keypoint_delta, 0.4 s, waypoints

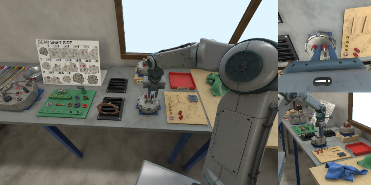R 76 523 478, 0 100 0, 100 0 -6, 26. Base. Head 21 46. Camera 617, 0 72 69, 100 0 0

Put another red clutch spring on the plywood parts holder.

R500495500525499499474499501 E499500
